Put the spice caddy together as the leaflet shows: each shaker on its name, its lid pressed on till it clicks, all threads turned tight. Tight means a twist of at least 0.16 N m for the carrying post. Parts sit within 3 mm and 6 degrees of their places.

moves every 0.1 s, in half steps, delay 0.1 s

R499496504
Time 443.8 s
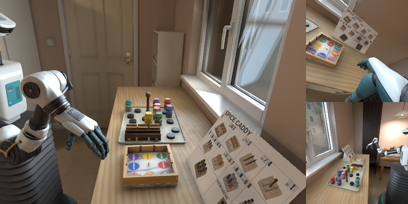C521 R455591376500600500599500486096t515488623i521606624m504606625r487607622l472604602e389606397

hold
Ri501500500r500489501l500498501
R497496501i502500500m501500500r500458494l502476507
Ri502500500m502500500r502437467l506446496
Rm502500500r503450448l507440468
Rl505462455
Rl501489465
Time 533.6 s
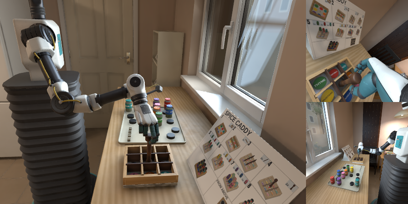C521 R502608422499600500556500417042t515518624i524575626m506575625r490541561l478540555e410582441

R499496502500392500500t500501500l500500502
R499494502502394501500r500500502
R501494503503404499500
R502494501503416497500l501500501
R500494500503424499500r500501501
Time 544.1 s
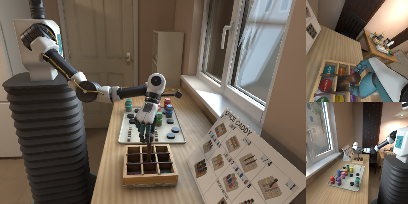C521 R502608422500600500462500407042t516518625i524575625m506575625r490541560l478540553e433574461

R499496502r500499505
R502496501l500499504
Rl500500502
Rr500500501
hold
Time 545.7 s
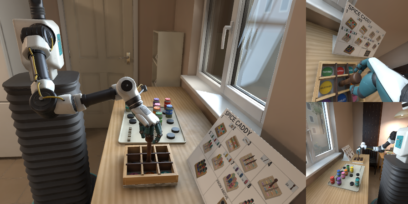C521 R502608422499600499590500457041t515519625i524575625m506575625r490540566l478539560e402576427

R499494502503404499500
R500494500503420499500
R503494499503426499500
R503494499503428499500
R500494500502428501500
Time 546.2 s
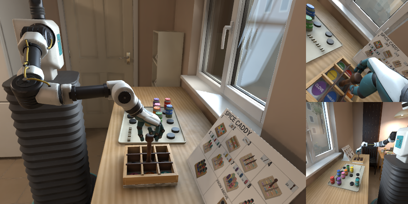C521 R502608422500600499594501534041t515519625i524575625m506575625r490540566l478539560e399557412

R500496500502426501500
R499496502500424500500t500506500i500495500m501496500
R499496502501420498500
R499496504500420500500t500506500i500495500m500496500
R499496504500428500500t500505500i500495500m500495500
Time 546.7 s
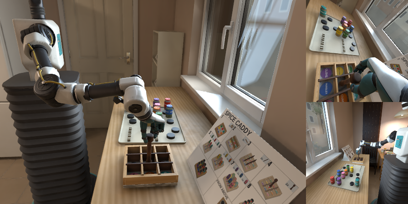C521 R503608421500600500551500586032t515524625i524571626m507572625r490540566l478539560e414560421

R498496506500438500500t500505500i500494500
R496496505499454502500t500500499i500499500m500496501
R494496504497474501500t500500499m500495500
R493496502497502501500m500495500
R494496500497530501500m500497500
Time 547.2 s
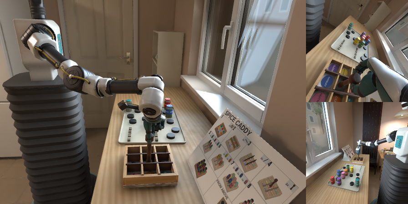C521 R503608422500600501513499599029t515522625i524568626m506565626r490540566l478539560e434553435

R493496497497554501500t500509499i500496499m500498499
R493496497498568499500t501516497i499492498m499494497r500500497l501500498
R494496500498578499500t503522494i499489497m499490495
R495496502500582500500t504519494m499488495r500500497l501500497
R497496503501582498500t505519494i498488497m500487495r500500497
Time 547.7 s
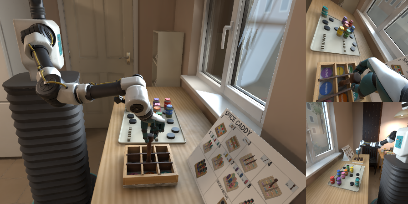C521 R503608422499600499562501578025t513526624i524567625m506566626r490540563l479539558e415560421

R497496503501580498500l500500498
R496496505501576498500r500500497l500500498
R496496505501572498500
R496496505501572498500t505520495m499489496r500501497l500501498
R496496505498580499500
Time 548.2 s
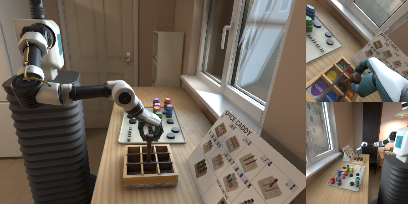C521 R503608421500600500598500522025t514526624i523567625m506565625r490540560l479540554e399557411

R498496506498586499500r500501498l500501498
R498496506498594499500
R498496506500602500500r500501498l500501498
R500496504498608499500
R500496504498610499500
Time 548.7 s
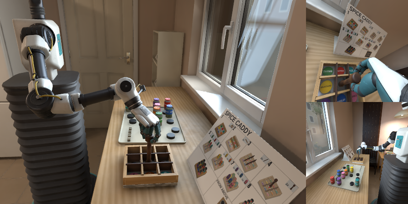C521 R502608421500600501583501444025t515526624i523567626m505565626r490542557l478541552e401574425

R500496506498610499500r499501499
R500496504497608501500
R500496504497610501500
R502496505497610501500t503519495r500501500
R503494503498590499500t502509498i499494499m500495498
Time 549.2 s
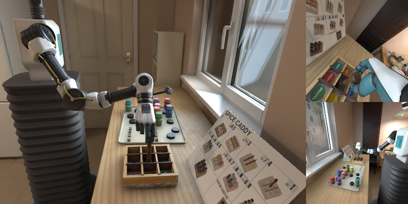C521 R502608422500600501500501400025t515526624i523567626m505565626r490543556l478542551e422581453

R501494503498560499500t501500500i500501500m500501500r500499500
R501494503498508499500t501497500i500502500m500502500r500499500
R501496503500452500500t501496500i500504500m500504500
R497496501500412500500t501492500i500507500m500508499r500499502l500499502
R496496500500398500500t500495500i500506500m501508499r500499503l500499503
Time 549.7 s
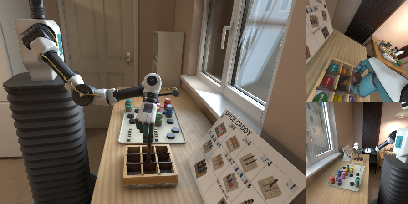C521 R503608422499600501489501401033t515522624i523571626m505570626r490542556l478542551e429577458

R496494500498392499500t500498500i500503500r500499507l501497504
R498494499499392497500m501501500r500499506l501499505
R499496502501392498500
R499496502503390499500m500498500r500500502l500500503
R499496502502390501500r500500502
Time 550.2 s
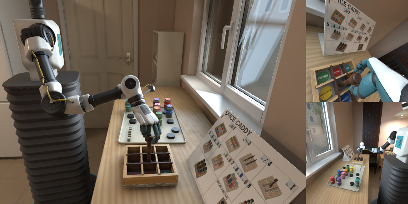C521 R503608422499600499576500435042t515519624i523575626m506576625r490540564l479540557e407581436

R497494501503394499500r500500502l500500502
R499494502503402499500
R499492502503414499500r500500501
R502494501503424499500
R501496498503428499500
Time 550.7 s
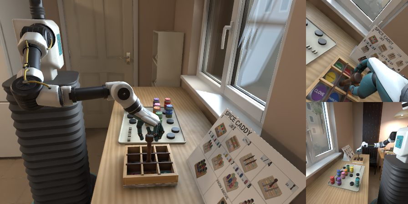C521 R502608422499600499599501517041t515519624i523575626m506575625r490540566l478539560e398559413

R501496498501430498500
R501496498500428500500
R500496500500426500500t500505500i500494500m500495500
R501494503500422500500
R499496502500418500500t500505500i500494500m500495500
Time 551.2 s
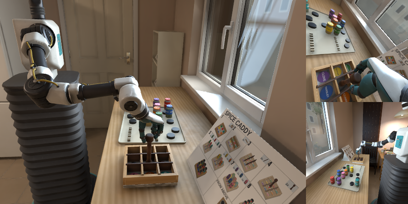C521 R502608421500600499568500573036t515521624i523572626m506572625r490540566l478539560e408559416

R499496504500424500500t500504500i500493500m500495500
R498496506500434500500t500504500i500498499m500495500
R497496503499448502500t500499500m500495500
R494496504499466502500m500498500
R492496504497482501500t500508498i500493499m500498499r500500499l501500499
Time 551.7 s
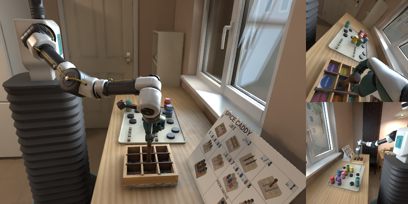C521 R503608422500600501514499599029t515522625i524568625m506565626r490540566l478539560e434553435

R491496501t501518496i499490499m500496498r500500497l501500497
hold
Rm500495498r500500497l501500497
Rt502516496i499491498m500494498r500500497l500500498
Rt502519495i499489497m500492497l500500498
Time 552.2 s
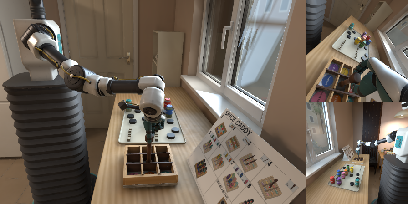C521 R503608422500600500512500599026t515525624i524567626m506565625r490540562l479540556e435553436

R495496502500516500500t502520494i499488496r500500497l500500498
R496496500500536500500t502521494l500501498
R494496500498554499500t503521494r500501497l500501498
R494496500499568497500
R493496502501578498500r500501498l500501498
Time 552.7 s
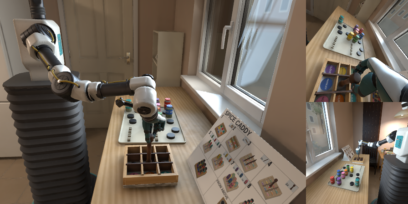C521 R503608422500600499545501589025t513526624i525566625m506565625r490541558l479541553e419560425

R495496502500582500500
R495496502500582500500t506520495i497488497r499501499
R496496505501578498500
R496496505501574498500
R496496505501572498500r500502499
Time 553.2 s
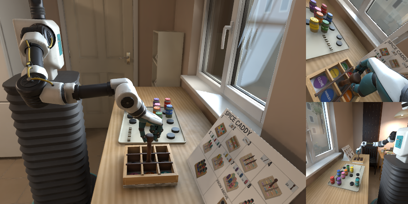C521 R503608421500600500590501544025t514526624i524567626m506566625r490541557l478541551e403557413

R498496506500572500500
R498496506500578500500
R498496506498586499500
R498496506498594499500
R500496506498602499500
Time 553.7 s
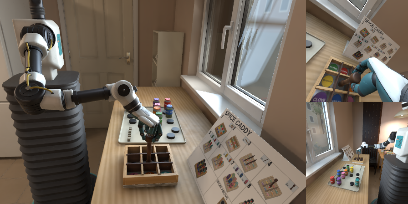C521 R502608421500600500597500475025t514526624i524567626m506566625r490543556l478541551e398565416

R500496504500606500500t506520494i498487496
R500496504500610500500
R500496504497608501500
R502496505497610501500
R502496505499610502500
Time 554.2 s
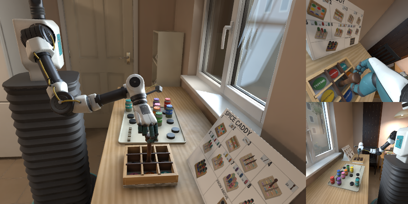C521 R502608421500600501527500404025t515525625i524566626m506565625r490543556l478541551e417582449

R502494505499608502500t505519495i498489497m500493498
R502494505497588501500t502509498i499495499m500497499
R503494503497556501500t500499500i500501500m500501500
R501494503500502500500t501497500i500503500m500502500
R499494502500446500500t501495500i500504500m500504500
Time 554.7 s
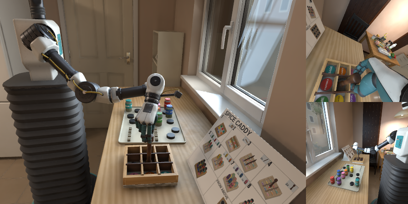C521 R502608422499600500466500406028t514524625i524568626m506567626r490543556l478541551e432574460

R497496501500410500500t501492500i500508500m500507500r500499502l500499502
R495496502501396498500t500495500i500506500m500508499r500498506l500499503
R497496503501392498500t500498500i500503500m500505500r500499504l501497504
R497496501500394500500t500501500m500501500r500497504l501499505
R499496502500392500500r500498504
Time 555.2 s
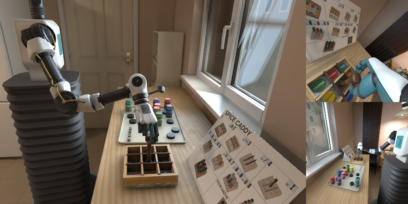C521 R502608422500600500547500412043t515518625i524575626m506576625r490541561l478539555e415583446

R499496502503390499500l500501503
R499494504503392499500l500500502
R499494504503394499500r500501502
R499494502503402499500
R500494500503414499500
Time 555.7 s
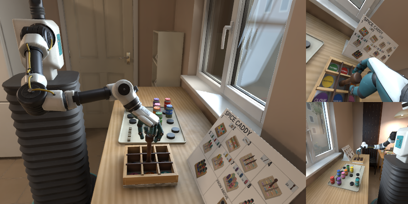C521 R502608422499600499599501489041t515519625i524575626m506575625r490540565l478539559e398567418

R503494499503424499500
R503496499502428501500
R503496499500430500500
R500496500501428498500
R497496501501424498500t500505500i499494500m500495500
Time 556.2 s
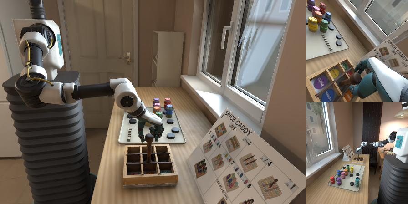C521 R502608422500600499585501553041t515519625i524575626m506575625r490540566l478539559e402557413

R499494502500420500500
R499496502500420500500t500505500i500493500m500495500
R499496504500426500500t500505500i500494500m500495500
R499496504499434502500t500505500i500498500m500495500
R497496503499450502500t500500499m500495500
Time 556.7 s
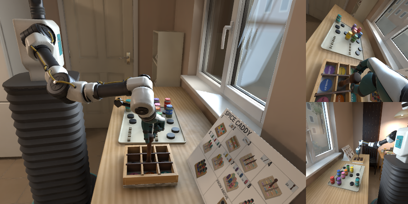C521 R503608422501600500532499595029t515524625i524568626m506568626r490540566l478539559e422559427

R494496504499468502500t500503499i500495499m500499499
R493496502497492501500t500512497i499491498m500497498r500500499l501500499
R493496502497522501500t501518496i499490497m500495498r500500497l501500497
R494496500498546499500
R494496500498564499500t502517496r500500497l501500497
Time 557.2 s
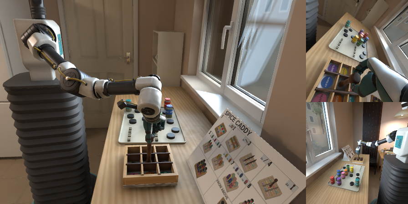C521 R503608422500600500524500597026t514525624i524567626m506565625r490540564l479539557e431555433

R496494500498576499500t504518495i498489497m500494497r500500497
R495494502501582498500t504520494i498488497m500492497l500500498
R495496502501582498500t505521494i498487497r500500497l500500498
R496494505501580498500l500500498
R496494505501576498500r500501497l500501498
